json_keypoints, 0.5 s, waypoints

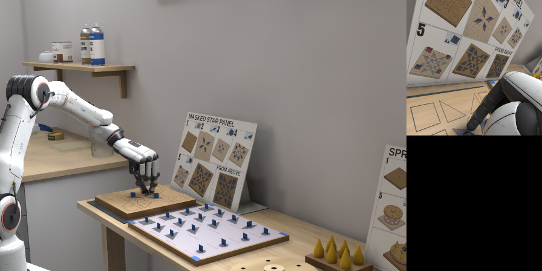R 691 46 45, 5 -10 -99, 34 -93 12, 0, tips 21 52 176, 23 80 178, 9 63 92, -14 59 81, -31 59 74. Base. Camera -714 -1311 563, 78 61 -17, 61 -79 -3
{"arm": {"points": [684.8, 58.1, 163.7, 687.9, 55.0, 43.4, 694.7, 36.4, 45.7], "thumb": [21.2, 52.3, 175.7], "index": [23.0, 79.7, 178.3], "middle": [8.9, 63.1, 91.5], "ring": [-13.7, 59.4, 81.0], "little": [-31.1, 58.9, 73.8]}, "base": [0.0, 0.0, 0.000]}

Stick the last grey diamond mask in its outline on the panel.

{"arm": {"points": [684.7, 55.8, 176.1, 686.0, 55.6, 55.3, 695.4, 29.0, 58.8], "thumb": [21.1, 44.2, 176.7], "index": [21.9, 84.2, 178.4], "middle": [9.0, 61.5, 104.0], "ring": [-14.6, 57.6, 89.8], "little": [-29.9, 55.0, 82.5]}}
